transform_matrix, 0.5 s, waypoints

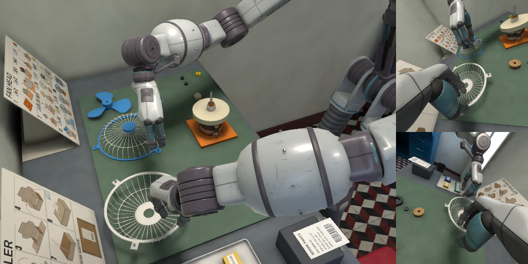R 777 -23 153, -2 0 -100, 33 94 -1, 28, tips 21 34 153, 34 82 154, 9 82 154. L 821 230 118, 0 0 -100, -40 92 0, 28, tips 22 -34 153, 33 -82 155, 9 -83 154. Base. Camera 943 701 844, -28 -68 -68, -92 40 -2
right matrix: -0.944 0.330 -0.018 0.777 0.330 0.944 -0.003 -0.023 0.016 -0.008 -1.000 0.153; gripper: 0.028; thumb: 0.021 0.034 0.153; index: 0.034 0.082 0.154; middle: 0.009 0.082 0.154
left matrix: -0.916 -0.401 -0.004 0.821 -0.401 0.916 -0.004 0.230 0.006 -0.002 -1.000 0.118; gripper: 0.028; thumb: 0.022 -0.034 0.153; index: 0.033 -0.082 0.155; middle: 0.009 -0.083 0.154
base: 0.000 0.000 0.000

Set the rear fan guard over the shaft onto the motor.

right matrix: -0.995 0.101 -0.012 0.856 0.101 0.995 -0.006 0.010 0.012 -0.007 -1.000 0.114; gripper: 0.029; thumb: 0.021 0.033 0.153; middle: 0.009 0.083 0.154
left matrix: -0.916 -0.401 -0.004 0.822 -0.401 0.916 -0.005 0.230 0.006 -0.003 -1.000 0.113
